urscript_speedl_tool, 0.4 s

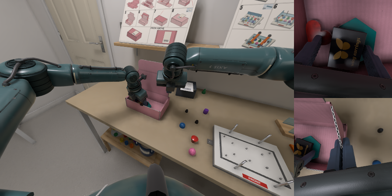R 108 263 396, 13 87 48, 98 -3 -21, 2. L -38 385 444, 16 97 21, 71 4 -71, 76. Base. Camera 412, 0 62 79, 100 0 0

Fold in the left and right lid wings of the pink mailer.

speedl(in_tool([0.000, 0.000, 0.000, 0.00, 0.00, 0.00]), a=5) # right
rq_move(255) # right
speedl(in_tool([0.017, 0.013, 0.005, 0.00, 0.00, 0.00]), a=5) # left
rq_move(78) # left
set_base([0.000, 0.000, 0.000])
